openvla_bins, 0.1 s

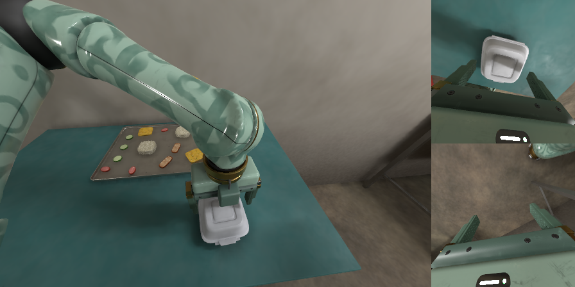R 576 271 81, 0 75 66, -96 -19 22, 110. L 15 132 321, 0 75 66, 98 -12 13, 110. Base. Head 17 41. Camera 401, 0 -75 -66

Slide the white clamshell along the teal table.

128 128 128 128 128 128 255 128 133 132 128 128 128 255 128 128 128 128 128
